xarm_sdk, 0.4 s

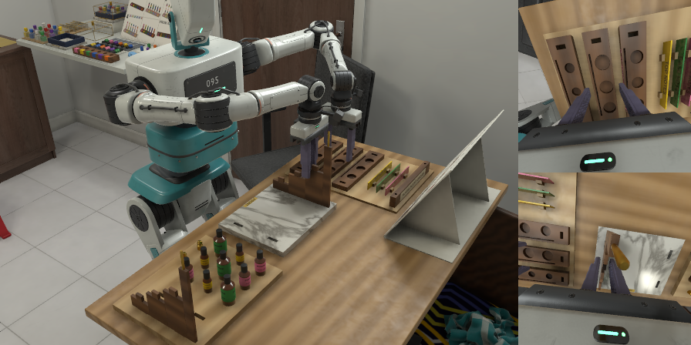R 424 100 120, 0 0 -100, 8 -100 0, 22. L 363 346 52, 0 0 -100, 100 7 0, 69. Base. Camera 1242 -1005 922, -58 64 -51, 75 66 -3
right.set_servo_cartesian([424.5, 100.0, 119.5, -179.9, 0.0, 4.5])
right.set_gripper_position(143)
left.set_servo_cartesian([363.2, 346.1, 52.1, -179.8, -0.1, 94.0])
left.set_gripper_position(461)
base.move(0.0, 0.0, 0.0)

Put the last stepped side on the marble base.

right.set_servo_cartesian([428.2, 73.5, 167.9, -180.0, -0.4, 4.5])
right.set_gripper_position(228)
left.set_servo_cartesian([363.1, 345.8, 52.4, -179.9, -0.1, 94.0])
